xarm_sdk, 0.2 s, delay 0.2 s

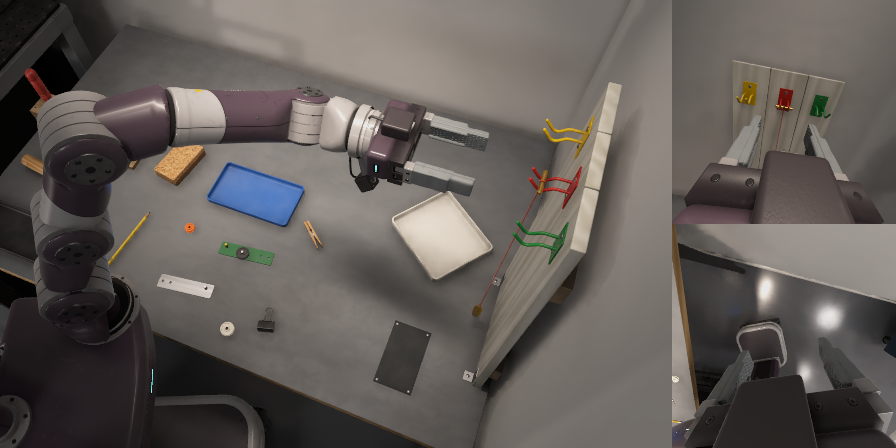R 413 -268 221, 0 0 -100, 0 -100 0, 94. L 644 237 503, 92 -38 1, -38 -92 0, 62. Base. Camera 488 -171 1081, -2 49 -87, 100 -2 -4
right.set_servo_cartesian([413.4, -268.0, 221.4, -180.0, 0.1, 0.0])
right.set_gripper_position(850)
left.set_servo_cartesian([643.8, 237.3, 503.0, -35.1, -89.6, -167.5])
left.set_gripper_position(561)
base.move(0.0, 0.0, 0.0)

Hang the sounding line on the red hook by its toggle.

right.set_servo_cartesian([413.8, -268.0, 221.3, -180.0, 0.1, 0.0])
left.set_servo_cartesian([638.3, 240.1, 501.8, -60.3, -89.7, -142.5])
